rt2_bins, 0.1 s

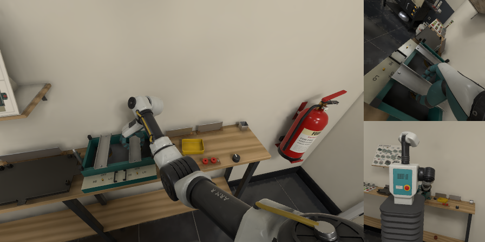R 612 -81 91, 2 -1 -100, 25 97 0, 44, tips 15 17 125, 24 76 126, 7 76 125, -11 43 56, -22 42 51. Base. Head -28 40. Camera 76 -42 662, 67 -35 -65, -46 -89 1

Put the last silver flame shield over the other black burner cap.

0 128 128 128 128 128 128 173 127 110 132 129 137 129 129 136 130 128 128 128 128 128 128 128 128 128 128 128
